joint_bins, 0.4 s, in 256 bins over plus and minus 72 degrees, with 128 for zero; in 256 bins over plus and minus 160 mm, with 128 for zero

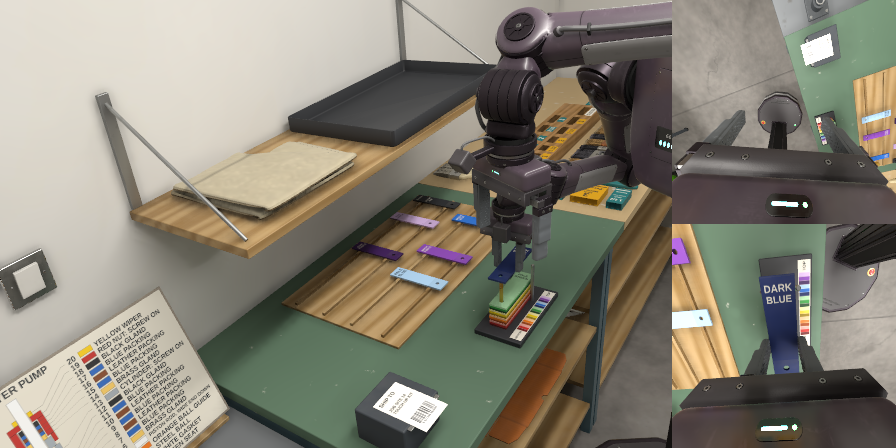R joints -34 12 2 138 37 -107 124, 270 -291 152, 0 -1 -100, -43 91 0, 39. L joints 130 1 -117 74 -78 46 158, 516 -2 444, -1 0 -100, 0 -100 0, 110. Torso joints 865. Base. Camera 1047 610 909, -35 -81 -47, -88 45 -13

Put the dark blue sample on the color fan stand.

128 128 128 128 128 128 128 68 128 128 128 128 128 128 128 255 128 128 128 128
